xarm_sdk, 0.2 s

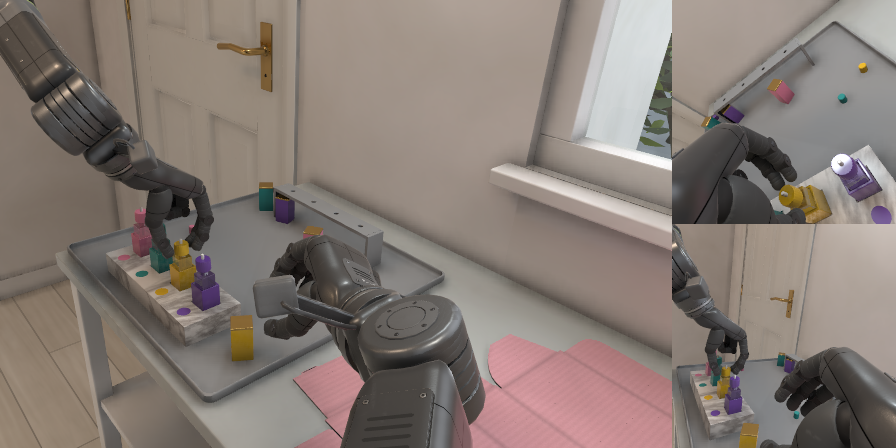R 430 -185 157, -9 71 -70, 66 57 50, 36, tips 15 21 124, 21 72 125, 4 72 125, -12 73 122, -28 75 109. L 459 75 100, 0 0 -100, -100 -7 0, 24, tips 15 -27 124, 24 -67 125, 7 -66 125, -10 -40 66, -22 -39 60. Base. Camera 149 -551 472, 62 65 -44, 74 -68 5
right.set_servo_cartesian([430.4, -184.7, 157.2, 144.7, -31.0, 150.9])
right.set_gripper_position(323)
right.move_thumb(15.0, 20.9, 124.5)
right.move_index(21.0, 72.3, 125.4)
right.move_middle(4.1, 72.3, 125.4)
right.move_ring(-12.4, 73.0, 121.7)
right.move_little(-27.6, 74.8, 109.4)
left.set_servo_cartesian([459.2, 75.1, 99.7, -180.0, 0.0, -86.0])
left.set_gripper_position(214)
left.move_thumb(15.1, -27.3, 124.3)
left.move_index(23.6, -66.6, 124.9)
left.move_middle(6.7, -66.4, 124.9)
left.move_ring(-10.1, -40.1, 65.8)
left.move_little(-21.7, -39.2, 59.8)
base.move(0.0, 0.0, 0.0)

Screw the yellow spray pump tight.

right.set_servo_cartesian([431.0, -185.1, 158.1, 144.6, -31.0, 150.9])
right.set_gripper_position(324)
right.move_thumb(15.1, 20.5, 124.5)
right.move_index(20.9, 71.9, 125.7)
right.move_ring(-12.5, 72.9, 121.8)
right.move_little(-27.5, 75.1, 109.4)
left.set_servo_cartesian([459.9, 74.8, 99.5, -180.0, 0.1, -56.5])
left.set_gripper_position(217)
left.move_thumb(15.3, -27.6, 124.3)
left.move_ring(-10.2, -40.0, 65.8)
left.move_little(-21.5, -39.2, 59.8)
base.move(0.0, -0.1, 0.0)
